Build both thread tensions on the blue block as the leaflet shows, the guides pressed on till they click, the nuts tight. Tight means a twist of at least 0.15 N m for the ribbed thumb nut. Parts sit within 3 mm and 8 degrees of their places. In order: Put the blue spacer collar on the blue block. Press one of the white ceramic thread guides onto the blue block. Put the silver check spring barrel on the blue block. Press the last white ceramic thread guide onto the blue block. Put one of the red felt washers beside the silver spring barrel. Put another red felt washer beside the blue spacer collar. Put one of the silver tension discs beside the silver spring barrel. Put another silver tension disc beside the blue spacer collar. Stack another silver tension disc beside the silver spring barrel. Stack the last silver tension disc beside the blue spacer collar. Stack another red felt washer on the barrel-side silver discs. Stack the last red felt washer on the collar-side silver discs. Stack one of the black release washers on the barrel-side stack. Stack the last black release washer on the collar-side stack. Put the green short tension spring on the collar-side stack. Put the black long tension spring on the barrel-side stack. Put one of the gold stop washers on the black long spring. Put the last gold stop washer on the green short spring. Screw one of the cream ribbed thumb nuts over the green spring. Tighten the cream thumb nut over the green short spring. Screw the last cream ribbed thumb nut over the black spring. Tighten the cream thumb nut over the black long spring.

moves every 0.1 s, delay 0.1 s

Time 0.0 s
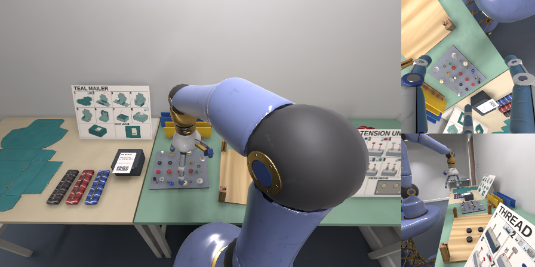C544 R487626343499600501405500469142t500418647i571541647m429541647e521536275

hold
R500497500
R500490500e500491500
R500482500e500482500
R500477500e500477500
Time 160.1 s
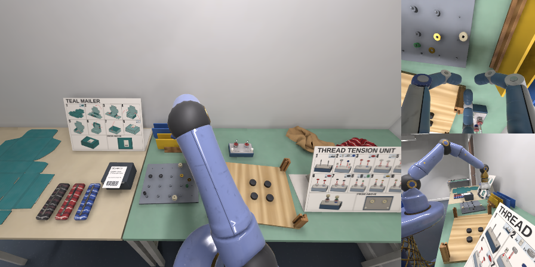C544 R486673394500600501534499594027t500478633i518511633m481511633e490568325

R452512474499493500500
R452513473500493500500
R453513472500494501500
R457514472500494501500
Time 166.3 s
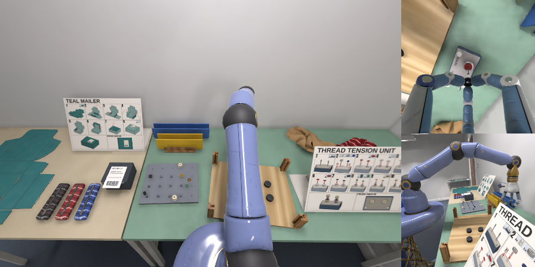C544 R548669418500600500514500599014t500484632i513507632m488507633e526582343

R500500500500499500500
R500500500
hold
hold
hold
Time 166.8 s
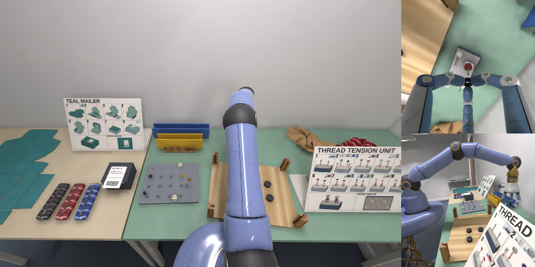C544 R548669418500600500513500599014t500484632i513507632m488507633e526583343

R499509499
R497517499
R498516499
R501510500
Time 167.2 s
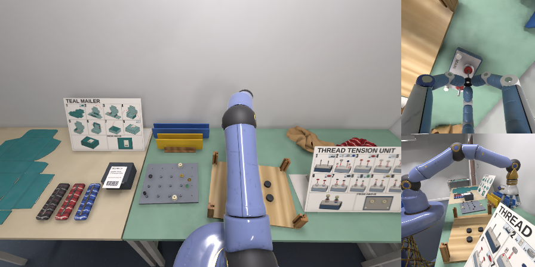C544 R547674417500600500513500599014t500484632i513507632m488507633e525584344

R502505500i498497498
R502504501
R501503501
R501503500
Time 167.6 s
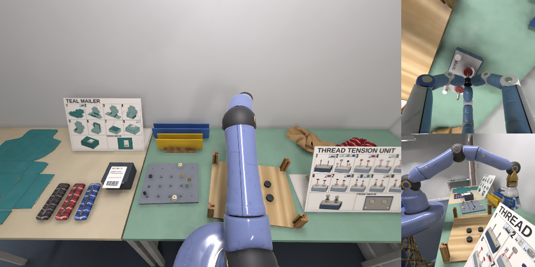C544 R548676418500600500513500599014t500484632i513507632m488507633e526585345

hold
Ri497498498
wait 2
R500505500
R500511500
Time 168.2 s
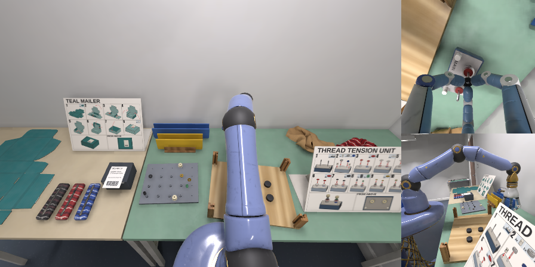C544 R548677418500600500513500599014t500484632i513507632m488507633e526586345

R500515500t500503498
R500514500i496497497
R500512500m504497497
R500509500t500502499i497498498m503498498
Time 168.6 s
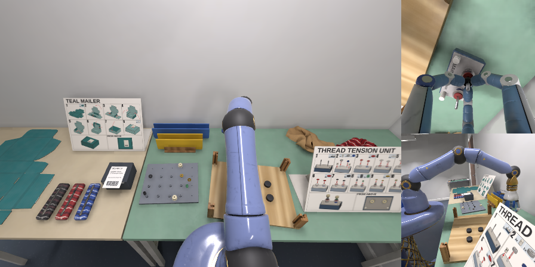C544 R548682418500600500513500599014t500484632i513507632m488507633e526588346

Rt500501499i499499499m501499499
Rt500499500i501500500m499500500
Ri501501500m499501500
Rt500498500i502502500m498502500
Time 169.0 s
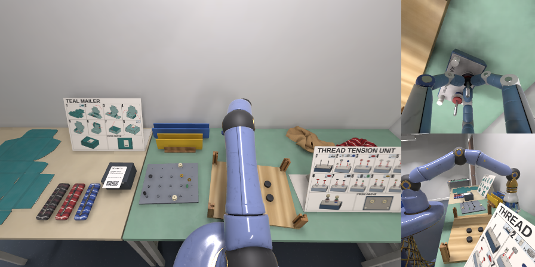C544 R548684418500600500513500599014t500484632i514506632m488507632e526590347

Rt500495500i505504500m494504500
hold
hold
hold
